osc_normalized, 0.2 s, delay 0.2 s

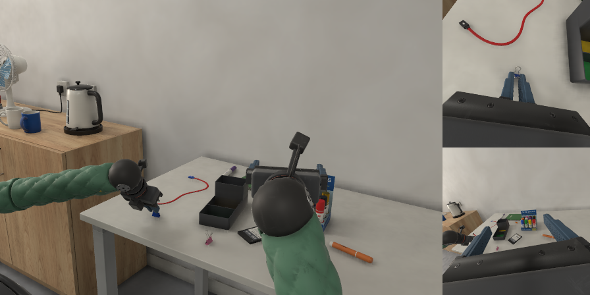R 615 -355 1068, 93 35 -7, 35 -93 2, 110. L 800 152 765, 64 9 -77, 13 -99 0, 11. Base. Camera -74 -624 1339, 81 49 -30, 53 -85 3

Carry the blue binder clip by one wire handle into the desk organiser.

[0.000, 0.000, 0.000, 0.000, 0.000, 0.000, -1.00, -0.001, -0.007, 0.096, 0.000, 0.000, 0.000, 1.00, 0.000, 0.000, 0.000]
